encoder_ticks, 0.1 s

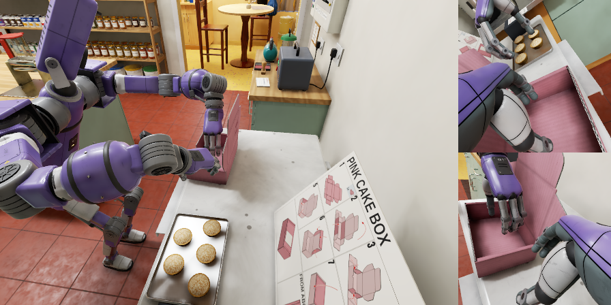R joints 132 49 -85 70 122 -69 -16, 616 -194 125, -20 29 -94, 75 67 4, 63, tips 15 7 124, 21 86 125, 4 86 125, -13 86 121. L joints 120 14 -64 58 97 -79 -40, 625 -25 88, 0 -2 -100, -14 99 -2, 64, tips 15 -7 124, 21 -86 126, 4 -86 125, -13 -86 122. Torso joints 296. Base. Camera 777 -663 593, -10 77 -63, 99 13 0
3546,2603,1078,2848,3434,1260,1864,63,15,7,124,21,86,125,4,86,125,-13,86,121,3410,2205,1325,2711,3150,1145,1596,64,15,-7,124,21,-86,126,4,-86,125,-13,-86,122,296,0,0,2048

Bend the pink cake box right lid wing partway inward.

3545,2669,1072,2902,3429,1321,2034,64,15,6,124,21,86,125,4,86,125,-13,86,121,3399,2120,1327,2547,3168,1111,1403,64,15,-7,124,21,-86,126,4,-86,126,-13,-86,122,297,0,0,2048
